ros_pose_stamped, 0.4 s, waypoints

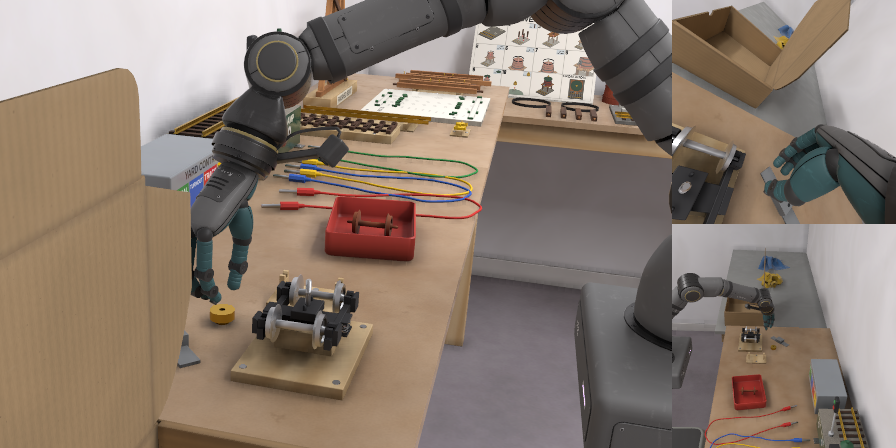R 536 191 79, -4 -8 -100, 43 90 -9, 17, tips 12 24 105, 18 54 106, 4 54 105. Base. Camera 274 865 404, 21 -92 -34, -97 -23 5
pose: {position: {x: 0.5355, y: 0.1905, z: 0.0792}, orientation: {x: -0.220, y: -0.974, z: 0.045, w: 0.011}}
gripper: {position: 0.0170}
thumb: {thumb_x: 0.0124, thumb_y: 0.0243, thumb_z: 0.1050}
index: {index_x: 0.0177, index_y: 0.0539, index_z: 0.1056}
middle: {middle_x: 0.0038, middle_y: 0.0539, middle_z: 0.1051}
base: {forward: 0.0000, left: 0.0000, turn_left: 0.000}

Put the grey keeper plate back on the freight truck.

pose: {position: {x: 0.5941, y: 0.1822, z: 0.0462}, orientation: {x: -0.393, y: -0.920, z: 0.000, w: -0.002}}
gripper: {position: 0.0175}
thumb: {thumb_x: 0.0125, thumb_y: 0.0239, thumb_z: 0.1050}
index: {index_x: 0.0176, index_y: 0.0540, index_z: 0.1056}
middle: {middle_x: 0.0039, middle_y: 0.0541, middle_z: 0.1050}
base: {forward: -0.0002, left: 0.0001, turn_left: 0.000}
